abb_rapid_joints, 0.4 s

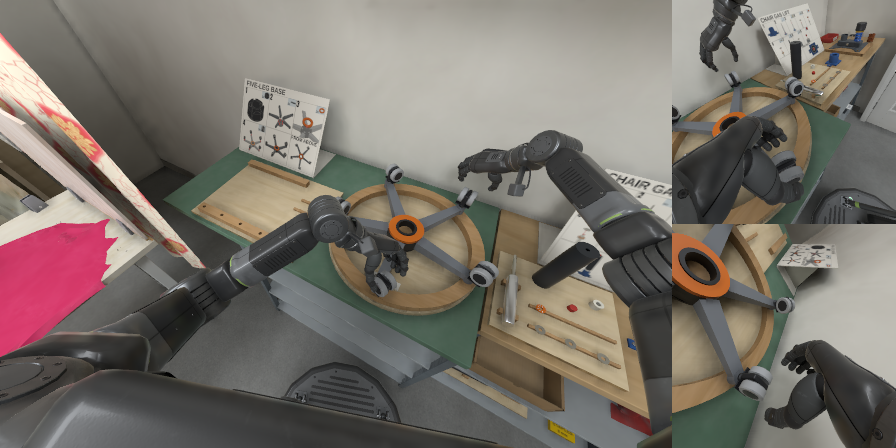R joints 71 36 -63 48 86 -52 -66, 687 -323 174, 34 -24 -91, 50 86 -3, 69, tips 15 5 124, 21 88 125, 4 88 125, -12 89 122, -28 90 109. L joints 36 18 -50 110 57 -75 21, 341 -67 144, -37 -26 -89, -64 77 3, 66, tips 17 -6 124, 22 -88 125, 3 -87 125, -13 -87 121, -28 -89 109. Torso joints 348. Base. Head 9 50. Camera 73 11 654, 62 10 -78, 16 -99 0
T_ROB_R: MoveAbsJ [71.3,35.9,-63.1,48.4,86.1,-52.3,-65.9], vmax, fine, tool0;
T_ROB_R: g_MoveTo 68.7;
T_ROB_R: Set_thumb [15.1,4.7,124.0];
T_ROB_R: Set_index [20.9,88.4,125.3];
T_ROB_R: Set_middle [3.9,88.3,125.0];
T_ROB_R: Set_ring [-12.1,89.1,121.6];
T_ROB_R: Set_little [-27.6,90.4,108.8];
T_ROB_L: MoveAbsJ [35.8,18.3,-49.6,109.8,57.2,-75.3,21.2], vmax, fine, tool0;
T_ROB_L: g_MoveTo 66.3;
T_ROB_L: Set_thumb [16.6,-6.1,123.9];
T_ROB_L: Set_index [21.7,-87.8,125.5];
T_ROB_L: Set_middle [3.4,-87.0,125.5];
T_ROB_L: Set_ring [-12.6,-87.1,121.2];
T_ROB_L: Set_little [-27.7,-88.6,109.4];
Set_torso [347.7];
Set_base [0.0,0.0,0.0];
Set_head [9.1,50.3];

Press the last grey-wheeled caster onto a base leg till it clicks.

T_ROB_R: MoveAbsJ [71.3,35.9,-63.2,48.5,86.0,-52.2,-65.8], vmax, fine, tool0;
T_ROB_R: g_MoveTo 68.6;
T_ROB_R: Set_thumb [15.0,4.0,123.6];
T_ROB_R: Set_index [20.7,88.8,125.3];
T_ROB_R: Set_middle [3.9,88.8,125.0];
T_ROB_R: Set_ring [-12.0,89.7,121.6];
T_ROB_R: Set_little [-27.5,90.4,109.2];
T_ROB_L: MoveAbsJ [44.0,16.8,-45.8,115.5,62.6,-84.8,29.6], vmax, fine, tool0;
T_ROB_L: g_MoveTo 68.9;
T_ROB_L: Set_thumb [15.2,-4.7,123.9];
T_ROB_L: Set_index [20.9,-88.3,125.5];
T_ROB_L: Set_middle [3.5,-89.0,125.4];
T_ROB_L: Set_ring [-12.6,-88.8,121.0];
T_ROB_L: Set_little [-27.7,-90.6,108.4];
Set_base [0.0,-0.1,0.0];
